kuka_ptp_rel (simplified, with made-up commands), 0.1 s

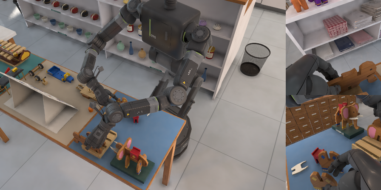R joints 47 29 -56 83 100 -64 -6, 420 -10 76, -57 41 -71, 60 80 -2, 23, tips 14 28 125, 24 66 126, 7 66 125, -10 41 66, -21 39 60. L joints 60 14 -49 55 36 -55 50, 696 99 91, 8 -36 -93, -98 -22 0, 4, tips 15 -37 124, 23 -56 125, 7 -56 125, -10 -42 57, -22 -42 51. Torso joints 337. Base. Camera 994 720 1149, -49 -45 -74, -67 74 0

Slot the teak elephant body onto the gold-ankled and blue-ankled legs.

R: PTP_REL {A1 0.10, A2 1.67, A3 0.90, A4 1.52, A5 -0.01, A6 0.47, A7 1.89}
R: GRIP(23.2)
L: PTP_REL {A1 0.59, A2 0.58, A3 0.35, A4 2.16, A5 0.07, A6 -2.20, A7 0.65}
L: GRIP(0.0)
